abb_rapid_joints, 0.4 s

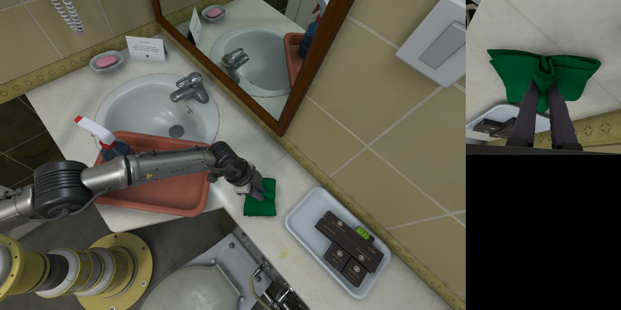R joints -26 59 10 42 -22 45 44, 681 260 874, 51 -5 -86, 10 100 0, 13. Camera 566 47 1538, 3 45 -89, 100 7 7
MoveAbsJ [-25.8,58.6,10.4,41.9,-21.9,44.6,43.7], vmax, fine, tool0;
g_MoveTo 13.1;

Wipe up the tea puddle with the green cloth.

MoveAbsJ [-22.6,56.7,11.6,44.2,-20.9,42.1,40.6], vmax, fine, tool0;
g_MoveTo 6.9;
